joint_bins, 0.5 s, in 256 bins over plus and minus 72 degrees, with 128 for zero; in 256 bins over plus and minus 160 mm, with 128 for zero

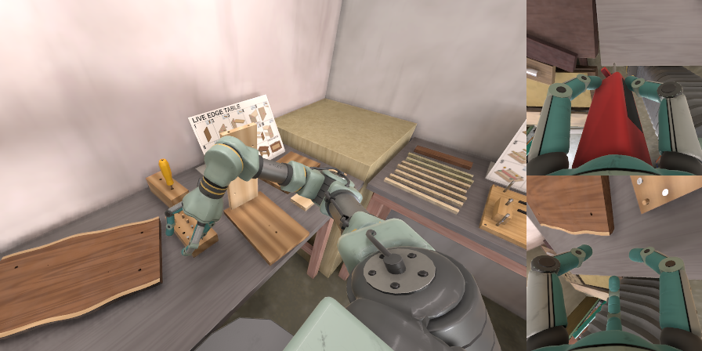R joints 52 48 -42 121 -128 102 -3, 450 -147 1007, 15 52 -84, -81 -42 -41, 55, tips 0 -43 147, 28 16 147, -27 16 147. L joints 140 70 -116 105 -120 135 -77, 385 431 1189, 1 0 -100, 50 -87 0, 39, tips 0 24 145, 22 -16 146, -28 -12 146. Torso joints 407. Base. Head -44 38. Camera 88 -59 1456, 57 -55 -61, -69 -72 0

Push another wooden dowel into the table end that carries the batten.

159 113 79 98 111 146 81 36 128 144 127 121 123 127 135 124 127 128 128 128 128 128 128 128 44 128 128 128 128 128 128 128 128 128 128 128 128 128 128 128
